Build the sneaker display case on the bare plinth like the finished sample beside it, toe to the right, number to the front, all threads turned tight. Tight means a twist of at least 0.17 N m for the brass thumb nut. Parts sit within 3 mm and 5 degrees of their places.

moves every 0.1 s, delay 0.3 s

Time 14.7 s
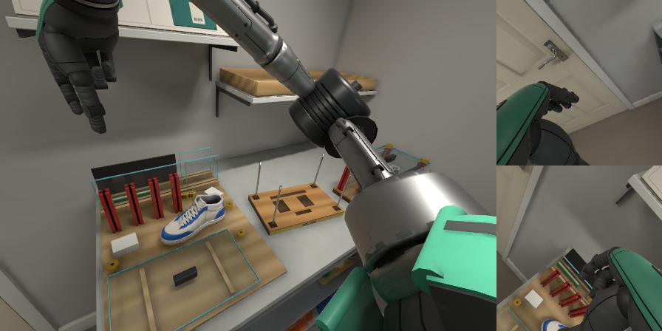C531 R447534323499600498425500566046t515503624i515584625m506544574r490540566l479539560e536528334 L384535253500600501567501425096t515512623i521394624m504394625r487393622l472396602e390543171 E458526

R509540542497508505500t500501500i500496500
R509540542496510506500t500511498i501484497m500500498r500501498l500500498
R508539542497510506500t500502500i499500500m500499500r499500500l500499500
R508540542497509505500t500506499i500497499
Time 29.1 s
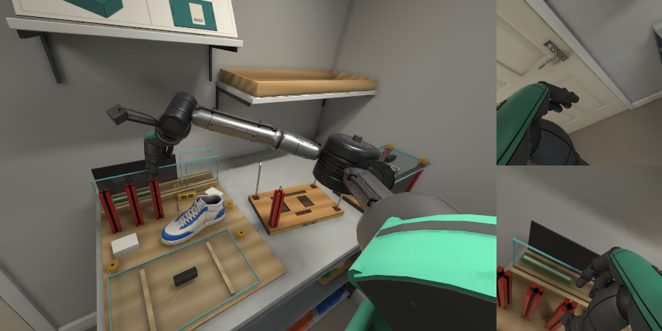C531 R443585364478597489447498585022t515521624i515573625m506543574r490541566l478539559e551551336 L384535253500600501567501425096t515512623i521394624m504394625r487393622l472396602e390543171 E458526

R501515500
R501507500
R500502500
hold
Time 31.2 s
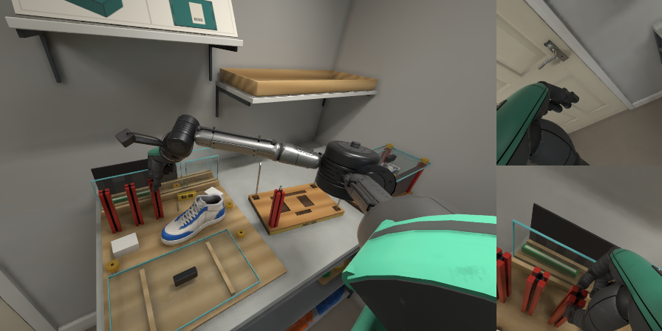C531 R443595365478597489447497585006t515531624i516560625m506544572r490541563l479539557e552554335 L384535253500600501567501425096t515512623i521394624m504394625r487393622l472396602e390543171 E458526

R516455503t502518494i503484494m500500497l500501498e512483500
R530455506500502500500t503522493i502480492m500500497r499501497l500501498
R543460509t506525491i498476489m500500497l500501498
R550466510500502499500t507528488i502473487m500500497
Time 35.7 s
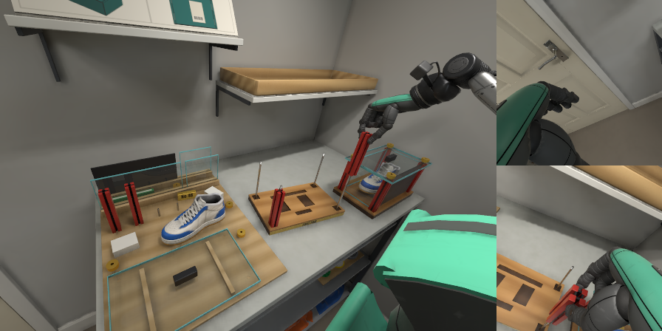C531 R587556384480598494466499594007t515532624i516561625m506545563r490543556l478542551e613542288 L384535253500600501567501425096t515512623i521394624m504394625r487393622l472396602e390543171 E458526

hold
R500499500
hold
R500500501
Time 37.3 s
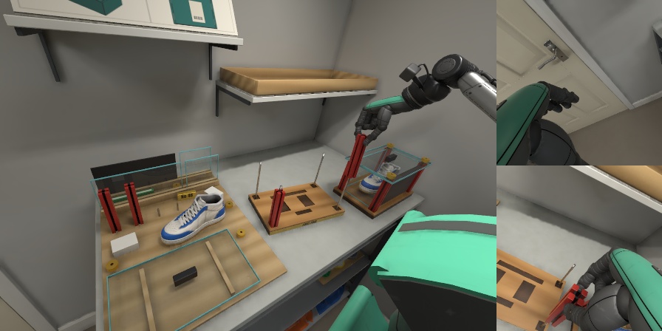C532 R586558384485599492466502594007t518531624i516561625m506545562r490543556l478542551e612541290 L384535253500600501566501425096t515512623i521394624m504394625r487393622l472396602e390543171 E458526

R509501511492500507500
R498501509493500500500
R492501501499500495500
R493500496502500495500
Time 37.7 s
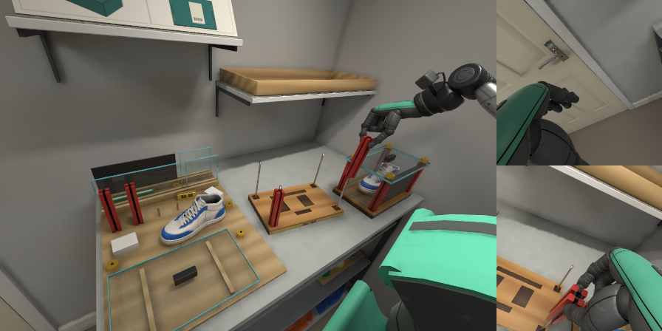C531 R589558383476597497466495594007t517531624i516561625m506545562r490543556l478542551e614544284 L384534253500600501566501425096t515512623i521394624m504394625r487393622l472396602e390543172 E458526

R498499496
R500499499t502534485
hold
hold
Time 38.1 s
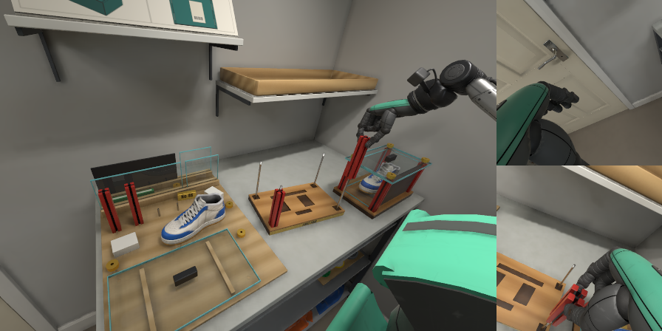C531 R587559384480598494466499594007t517532624i516561625m506545562r490543556l478542551e614542287 L384535253500600501567501425096t515512623i521394624m504394625r487393622l472396602e390543172 E458526

hold
R500505499
R500514499
R501528500
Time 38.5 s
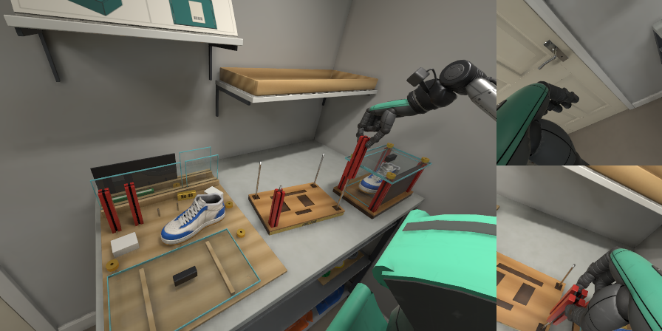C531 R587559384480598494466499594007t516532624i516561625m506545562r490543556l478542551e613542286 L384535253500600501566501425096t515512623i521394624m504394625r487393622l472396602e390543171 E458526

R501539500500500499500
R501547500
R500549499
R500545499
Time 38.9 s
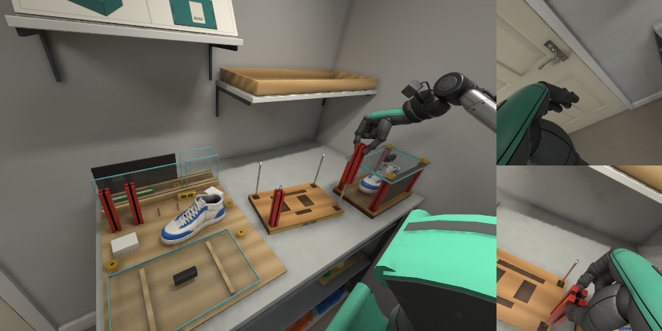C531 R587567384480598494466499594007t515532624i516561625m506545562r490543556l478542551e614543285 L384535253500600501566501425096t515512623i521394624m504394625r487393622l472396602e390543172 E458526

R501537499
R500526500e500509499
R500517500e500507498
R500511500t505530487i505471486
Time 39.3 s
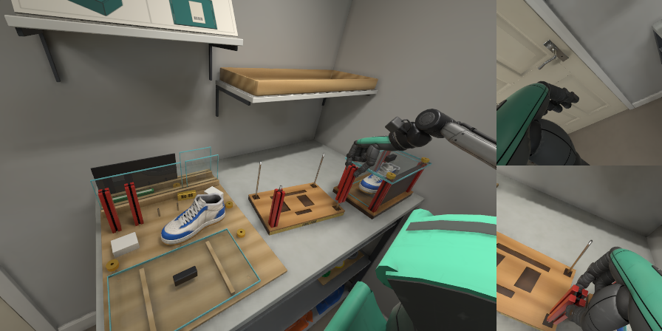C531 R588585384480598494466499594007t515532624i516561625m506545562r490543556l478542551e615545281 L384535253500600501566501425096t515512623i521394624m504394625r487393622l472396602e390543171 E458526

R500507499t504524491i503478491
R500504499t503516495i502485495m500501499r500501499
Rt502515495i502486495
hold
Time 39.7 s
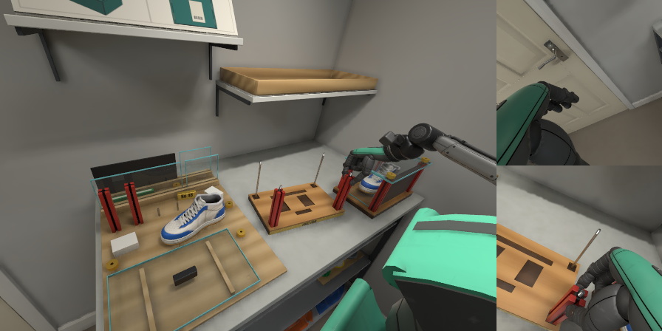C531 R588592384480598494466499594007t515531624i516561625m506545562r490543556l478542551e615547281 L384534253500600501566501425096t515512623i521394624m504394625r487393622l472396602e390543172 E458526

Rm500499501
hold
Rt501508498i501492498m500500501
Rt500500501i500499500m500501499
Rt500499500i500501500
R501499500t500499500i500502500
Rt500498499
Rt500497500i500502500m500500501r500500501
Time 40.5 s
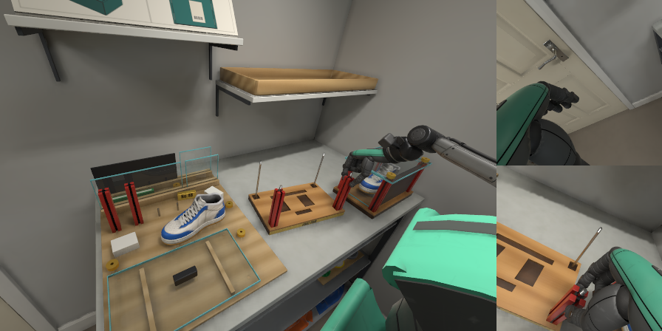C531 R588593383480598494466499594010t515530625i515563626m506546562r490544555l478542550e615548281 L384534253500600501566501425096t515512623i521394624m504394625r487393622l472396602e390543172 E458526

Rt500492500i500508500m500499504r500497503l500499501
Rm500498508r500496505l501498505
Rm500497508r500499504l500498504
Rm500499508r500499503l501499506
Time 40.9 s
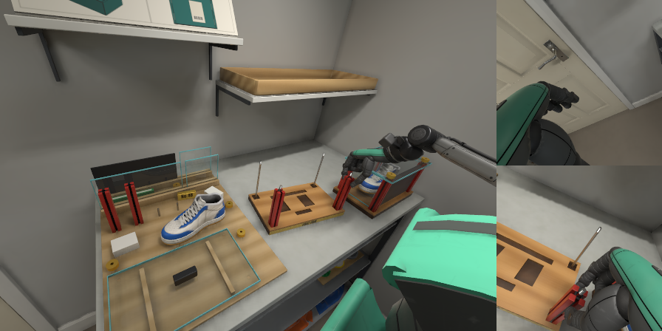C531 R588593383480598494466499594013t515528624i515565626m506546562r490544556l478542550e615548281 L384534253500600501566501425096t515512623i521394624m504394625r487393622l472396602e390543172 E458526

Rm500500505r500500506
Rr500499505l501500504
Rm500500502r500500504l500500502
R500499500r500500502
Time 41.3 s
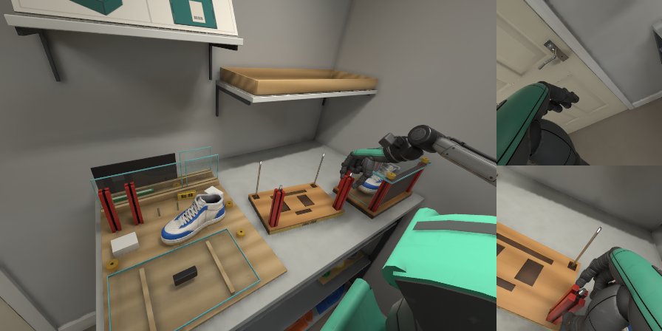C531 R588593383480598494466499594022t515521624i515573626m506543572r490541561l478539556e615548281 L384534253500600501566501425096t515512623i521394624m504394625r487393622l472396602e390543172 E458526

Rl500500501
R500499500
R500495500
R500488500
R495481499
R486478497
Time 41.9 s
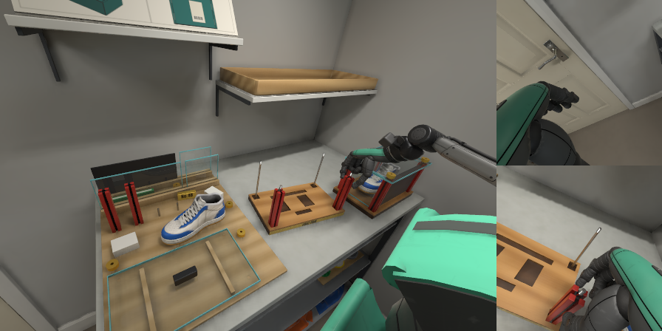C531 R588592384480598494466499594022t515521624i515573626m506543574r490540566l478539559e615548281 L384534253500600501566501425096t515512623i521394624m504394625r487393622l472396602e390543172 E458526

R472479495
R458484492500499500500
R447489491
R443492491500498500500
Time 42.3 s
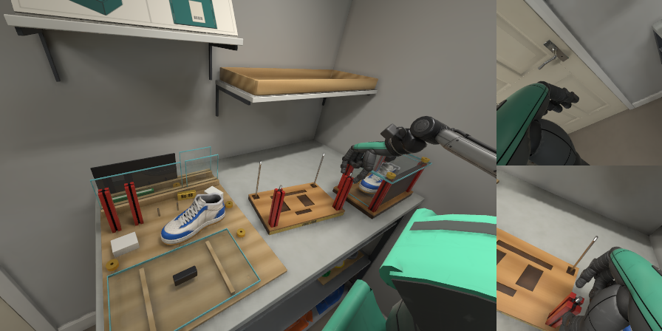C531 R586586383480598494466499594022t515521624i515573626m506543574r490540566l479539560e615546281 L384534253500600501566501425096t515512623i521394624m504394625r487393622l472396602e390543172 E458526

R442494492e497497512
R442495492e495497516
R442496491500499501500e494498518
R443498490
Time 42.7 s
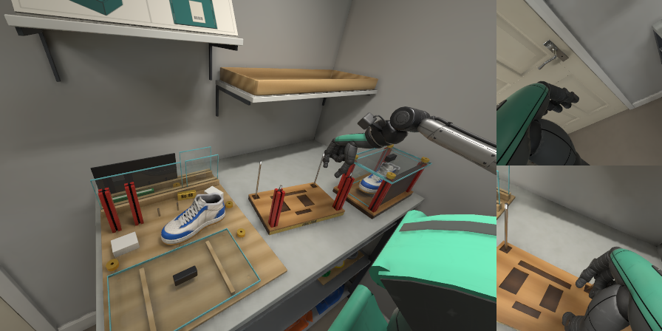C531 R567581380481598494465499594022t515521624i515573626m506543574r490540566l479539560e615543282 L384534253500600501566501425096t515512623i521394624m504394625r487393622l472396602e390543172 E458526

R442496491500498501500
R443498491
R442499492500498500500
R443500492500498500500
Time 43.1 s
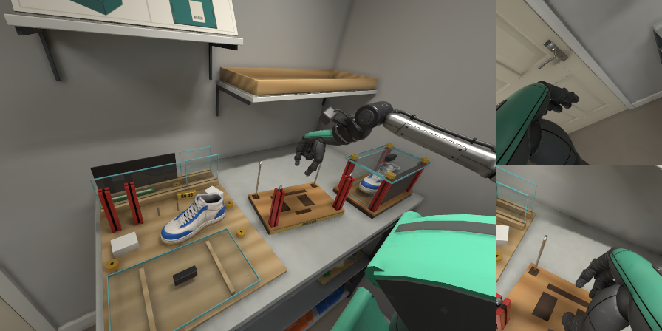C531 R544580376481598494464499593022t515521624i515573626m506543574r490540566l479539560e613542289 L384534253500600501567501425096t515512623i521394624m504394625r487393622l472396602e390543172 E458526

R442500493500498501500
R442501492500498501500
R442502492500498501500
R443502492500498501500
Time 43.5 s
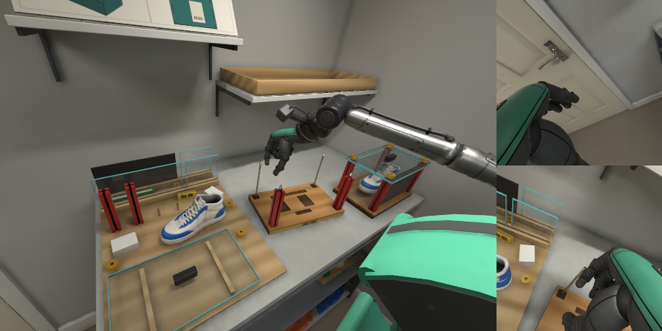C531 R521579373481598493461499592022t515521624i515573626m506543574r490540566l479539560e606541301 L384534253500600501566501425096t515512623i521394624m504394625r487393622l472396602e390543172 E458526

R443502492500498501500
R443502491500498501500
R443502490500498501500e459502529
R443502490500498501500
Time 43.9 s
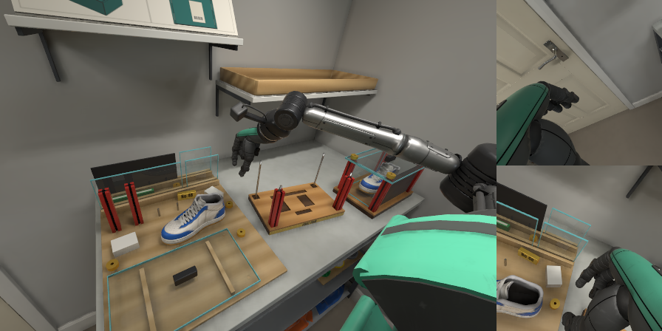C531 R498580370480598492459499591022t515521624i515573626m506543574r490540566l479539560e595543315 L384534253500600501567501425096t515512623i521394624m504394625r487393622l472396602e390543172 E458526

R443501490501498501500
R443503489500498500500
R443502489500497501500
R444502489500497501500e450500513
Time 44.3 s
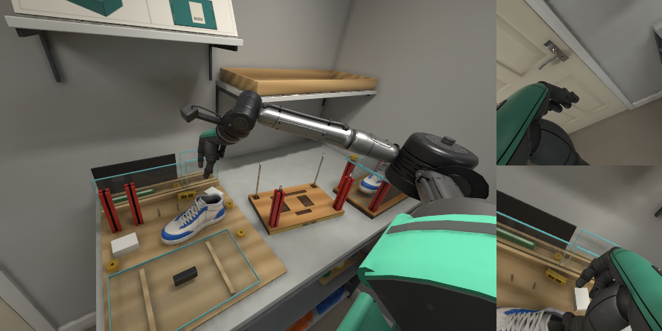C531 R474581366479597491456499590022t515521624i515573626m506543574r490540566l479539560e578545328 L384535253500600501566501425096t515512623i521394624m504394625r487393622l472396602e390543171 E458526

R445503489501497501500e452499509
R446502489501497501500
R454503490500497501500
R467503493500497502500
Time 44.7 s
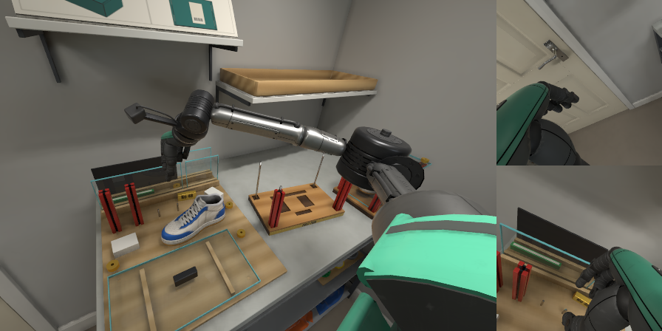C531 R452583362480597490453499588022t515521624i515573626m506543574r490540566l479539560e559546335 L384535253500600501567501425096t515512623i521394624m504394625r487393622l472396602e390543171 E458526

R482502497500497502500
R494501499
hold
hold
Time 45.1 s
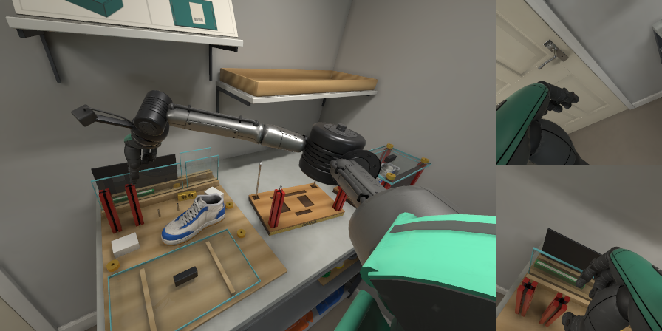C531 R433584358479597489449498586022t515521624i515573626m506543574r490540566l479539560e542547336 L384535253500600501567501425096t515512623i521394624m504394625r487393622l472396602e390543171 E458526

hold
R500506500
R500513500
R501521499501500500500
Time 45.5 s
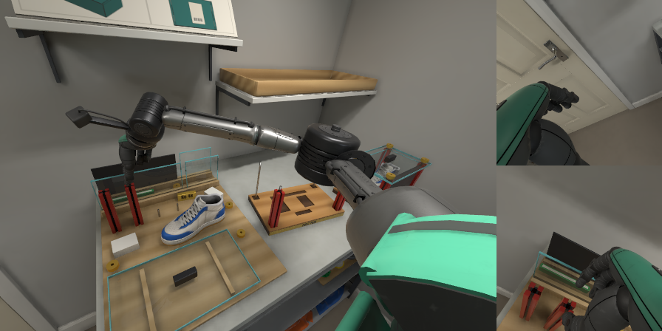C531 R431584357478597489448498585022t515521624i515573626m506543574r490540566l479539560e540547336 L384535253500600501566501425096t515512623i521394624m504394625r487393622l472396602e390543171 E458526

R501523500
R501521500
R500515500
hold
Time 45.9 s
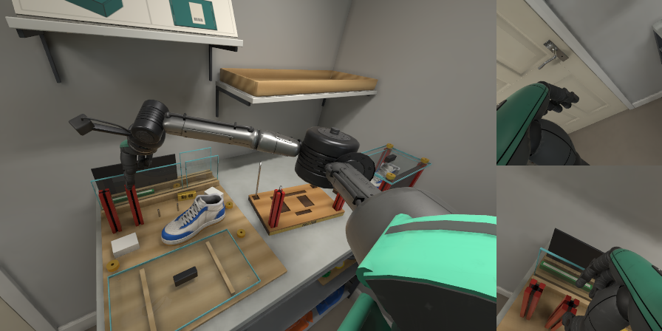C531 R431589357478597490448497585022t515521624i515573626m506543574r490540566l479539560e541549336 L384535253500600501567501425096t515512623i521394624m504394625r487393622l472396602e390543171 E458526

R500502499
hold
hold
hold
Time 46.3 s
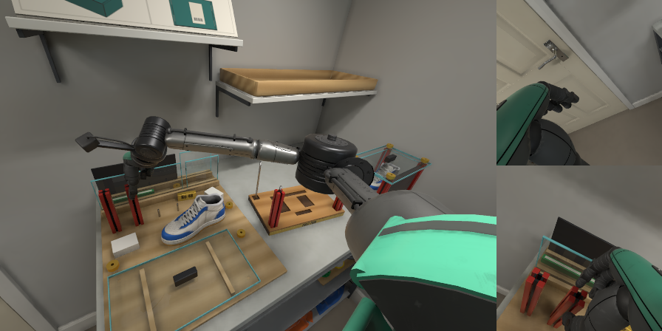C531 R431595357478597490448497585022t515521624i515573626m506543574r490540566l479539560e541552336 L384535253500600501567501425096t515512623i521394624m504394625r487393622l472396602e390543171 E458526

Rt500505500i500494500
hold
Ri500494500
Rt500504500i500494500
Rt500504500i500494500
Ri500494500
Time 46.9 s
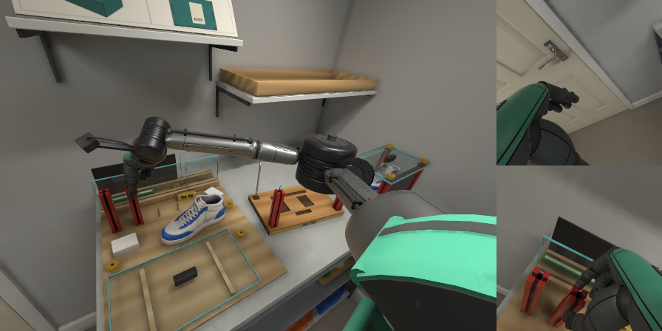C531 R432595357478597490448497585016t515525624i515568626m506543574r490540566l479539560e541552336 L384535253500600501567501425096t515512623i521394624m504394625r487393622l472396602e390543171 E458526

Rt500504500i501494500
Rt500505499i501493498
Rt501517495i503482493m500500497r500500498l500500498
Rt503528489i505473487r500500497
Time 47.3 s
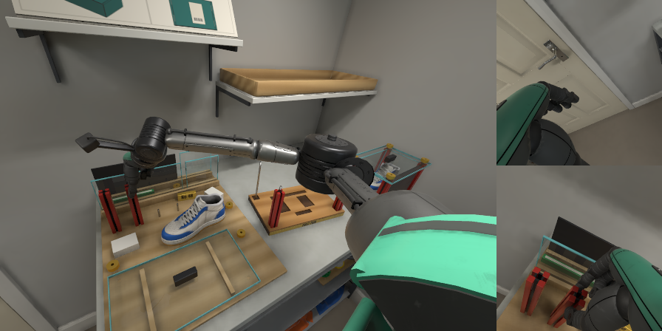C531 R432595357478597490448497585010t515528624i515563626m506543574r490540566l479539560e541552336 L384535253500600501567501425096t515512623i521394624m504394625r487393622l472396602e390543171 E458526

R500495500t504532486i506470485m500500497l501500497e501495501
R500487500t504534486i506469485m500500497r500500497e501492501
R503474501i506469484m500500497r500500497l501501498e503489501
R507462502m500500497l501501498e505486501
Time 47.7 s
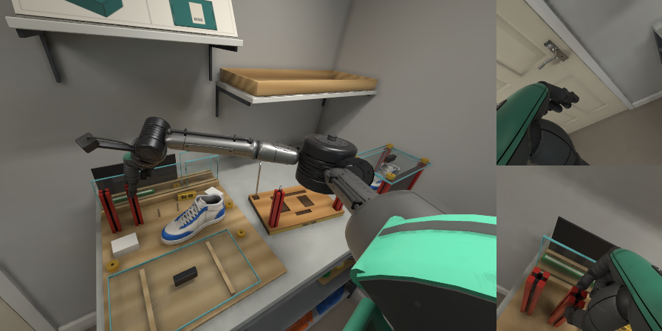C531 R432595357478597490448497585007t515530624i516560625m507543572r490540564l478539558e541552336 L384535253500600501567501425096t515512623i521394624m504394625r487393622l472396602e390543171 E458526

R518457506t504535484i507466482m500500497r500500497l500500498e514485501
R533459510m500500497l500500498e527487500
R545466515m500500497r500500497l500500498e540489497
R552472517m500500497l500501498
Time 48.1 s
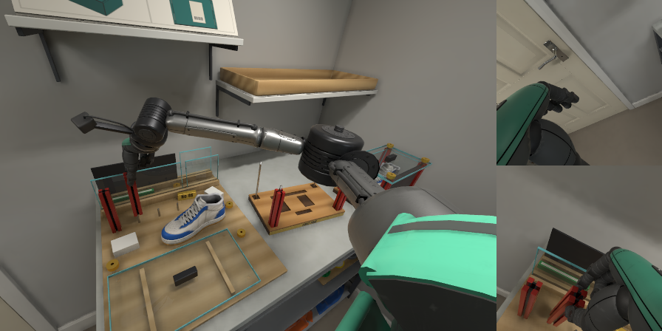C531 R433584358478597490448497585007t515530624i516560625m507544568r490540561l479540555e542547336 L384535253500600501566501425096t515512623i521394624m504394625r487393622l472396602e390543172 E458526

R555475517499500500500
R556479516m500501498r499501498l500501498
R556481516500501500500
R557484515
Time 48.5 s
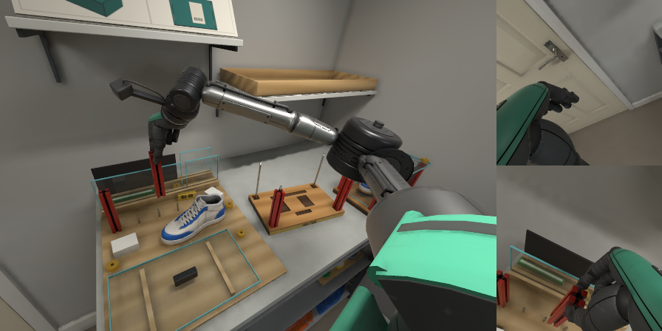C531 R451571364478597490448497585006t515531624i516560625m507544565r491540558l479541553e556543335 L384535253500600501566501425096t515512623i521394624m504394625r487393622l472396602e390543171 E458526

R558485513m500501499r500502499
R559485512499501500500
R559485511499502500500
R559486510500503499500
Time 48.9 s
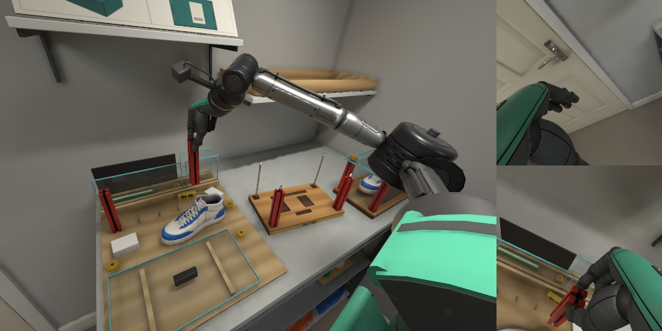C531 R474564370477597490449496586007t515531624i516560625m507545563r490541556l478541551e574542330 L384535253500600501567501425096t515512623i521394624m504394625r487393622l472396602e390543171 E458526

R558485510500503499500
R558484511500504499500
R557483514500504500500
R555483519500504500500
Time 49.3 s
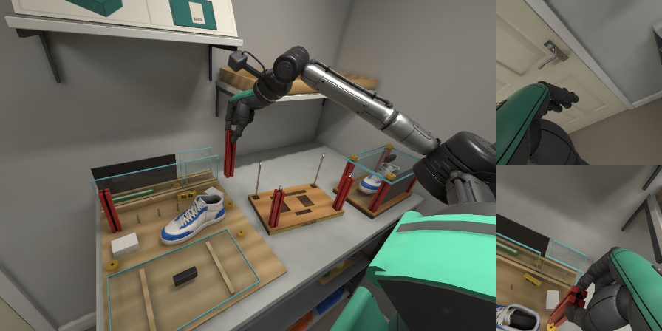C531 R497558374477597491452497587007t515531624i516560625m507546563r490543556l478541551e589542320 L384535253500600501566501425096t515512623i521394624m504394625r487393622l472396602e390543171 E458526

R553484524499504500500e510502491
R552485528499504500500e504503496
R552487530500503499500
R552489530500503499500
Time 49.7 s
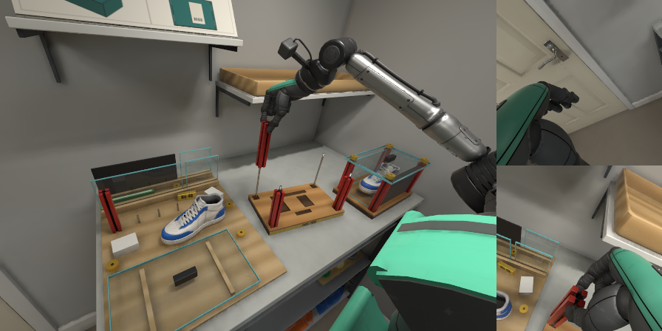C531 R519552381477597492456497590007t515531624i516560625m507546563r490543556l478541551e599541312 L384535253500600501566501425096t515512623i521394624m504394625r487393622l472396602e390543172 E458526

R552491530
R552493531500502500500
R552496532501502500500
R552499532
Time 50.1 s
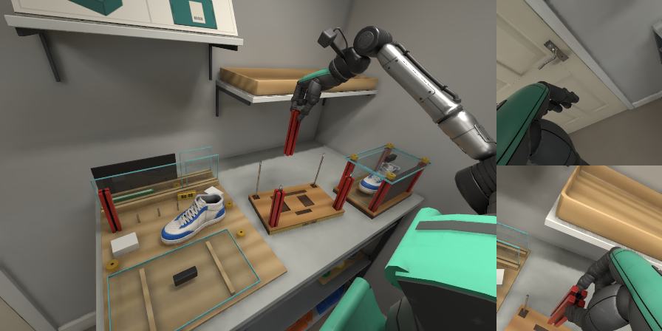C531 R540547393476597492460498592007t515531624i516560625m507546563r490543556l478541551e600541310 L384535253500600501566501425096t515512623i521394624m504394625r487393622l472396602e390543171 E458526

R550505530501502499500
R547512528
R538518523
R524519515
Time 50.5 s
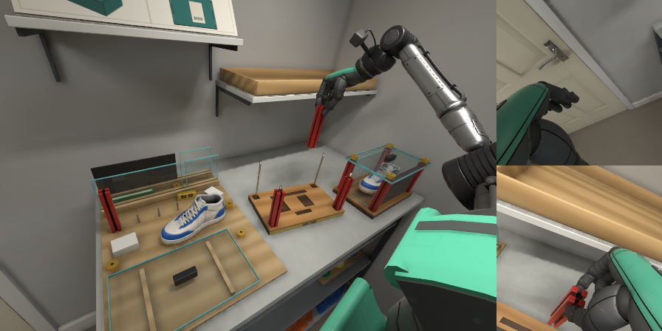C531 R561545406476597493462497592007t515531624i516560625m507546563r490543556l478541551e596540314 L384535253500600501566501425096t515512623i521394624m504394625r487393622l472396602e390543171 E458526

R511515507500501499500
R504507502
hold
hold
